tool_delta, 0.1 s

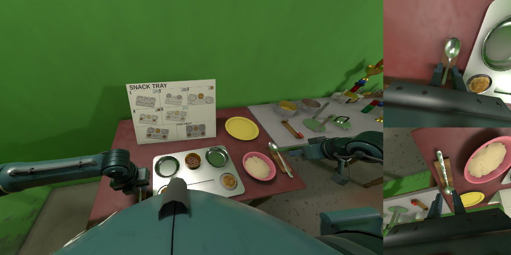R 418 438 280, -6 88 47, -99 0 -14, 24. L -201 523 174, 0 100 2, 99 -1 17, 22. Base. Camera 549, 0 72 69, 100 0 0

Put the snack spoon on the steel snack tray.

L500500500500500500478
